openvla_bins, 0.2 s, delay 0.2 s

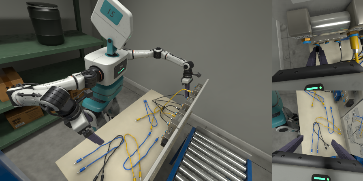R -192 184 575, 20 62 76, 59 54 -60, 128. L 429 44 1052, 13 90 41, -61 40 -69, 13. Base. Camera 764, 14 -80 -59

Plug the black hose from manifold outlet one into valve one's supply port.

128 128 128 128 128 128 255 131 130 127 124 131 123 0 128 128 128
